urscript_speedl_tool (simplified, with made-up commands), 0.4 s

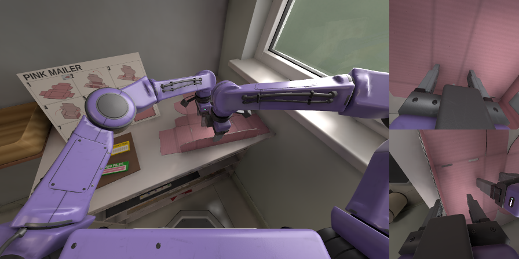R 80 429 329, -4 98 18, -24 -19 95, 60. L 37 485 457, 0 100 0, 24 0 -97, 69. Base. Head 0 52. Camera 500, 0 78 62, 100 0 0

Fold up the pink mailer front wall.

right: speedl(in_tool([-0.001, -0.030, 0.007, 0.11, -0.02, 0.00]), a=5)
right: rq_move(92)
left: speedl(in_tool([0.000, 0.000, 0.000, 0.00, 0.00, 0.00]), a=5)
left: rq_move(65)
set_base([0.000, 0.000, 0.000])
set_head([0.00, 0.00])
